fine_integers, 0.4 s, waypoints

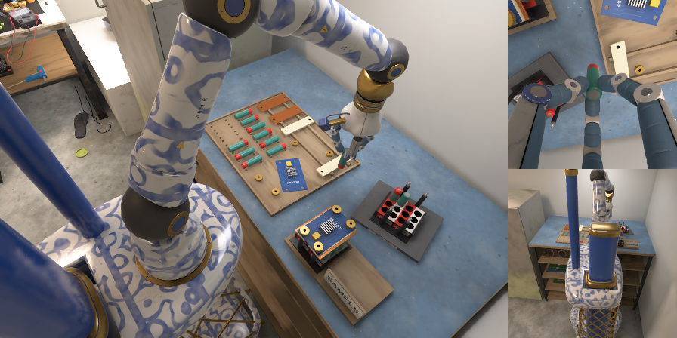R 510 -61 1021, -1 2 -100, 76 65 1, 14, tips 0 -13 146, 13 7 146, -14 8 146. Base. Camera 16 -317 1597, 38 48 -79, 79 -61 2
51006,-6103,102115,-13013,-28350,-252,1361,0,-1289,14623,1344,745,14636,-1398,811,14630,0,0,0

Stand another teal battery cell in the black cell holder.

55040,-15725,102126,-15558,-27112,-233,33,0,-801,14389,444,545,14236,-689,426,14269,0,-18,-1
